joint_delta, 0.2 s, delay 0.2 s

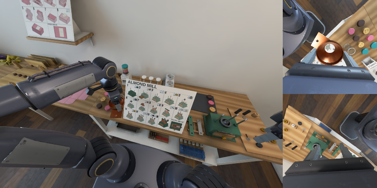R joints -41 -23 -42 98 -35 98 136, 270 -411 281, 0 0 -100, -64 77 0, 66. L joints -31 -8 -15 115 -22 80 154, 304 225 229, 0 0 -100, 75 66 0, 87. Torso joints 498. Base. Camera 45 18 657, 63 16 -76, 24 -97 0

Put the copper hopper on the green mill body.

L497500509503505502511493
